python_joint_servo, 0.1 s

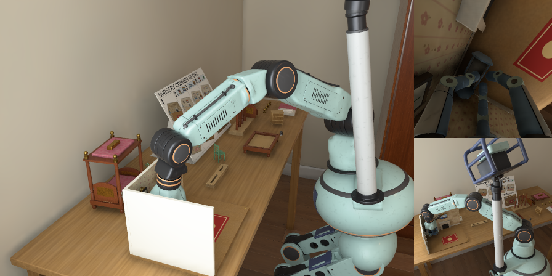R joints -58 50 58 -18 64 -116, 364 550 48, 13 0 -99, -99 0 -13, 14, tips 0 -16 146, 13 8 147, -13 8 146. Torso joints 174. Base. Camera -43 1258 666, 34 -85 -40, -93 -37 -2
arm.servo_j([-1.007, 0.868, 1.006, -0.306, 1.114, -2.020])
arm.gripper.move(0.014)
arm.move_thumb(0.000, -0.016, 0.146)
arm.move_index(0.013, 0.008, 0.147)
arm.move_middle(-0.013, 0.008, 0.146)
torso.move(0.174)
base.move(0.000, 0.000, 0.000)

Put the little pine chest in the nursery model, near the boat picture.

arm.servo_j([-1.016, 0.843, 1.002, -0.303, 1.145, -2.020])
arm.gripper.move(0.015)
arm.move_thumb(0.000, -0.016, 0.147)
arm.move_middle(-0.012, 0.007, 0.146)
